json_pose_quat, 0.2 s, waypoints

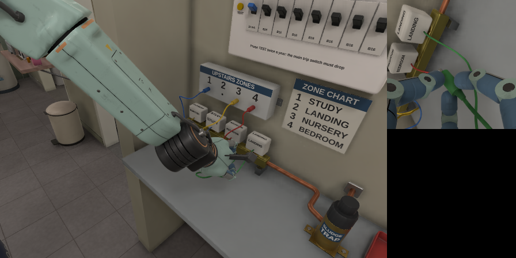R 551 -347 163, 74 -4 -67, -66 14 -74, 13, tips 0 -17 146, 13 5 144, -13 4 144. Camera 118 -540 584, 67 48 -56, 60 -80 3
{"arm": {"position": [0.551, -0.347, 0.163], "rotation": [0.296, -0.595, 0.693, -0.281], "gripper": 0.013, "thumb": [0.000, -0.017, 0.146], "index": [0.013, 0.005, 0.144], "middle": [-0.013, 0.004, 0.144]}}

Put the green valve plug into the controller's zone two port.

{"arm": {"position": [0.560, -0.313, 0.200], "rotation": [0.303, -0.587, 0.701, -0.268], "gripper": 0.000, "index": [0.001, 0.004, 0.139], "middle": [0.000, 0.003, 0.139]}}
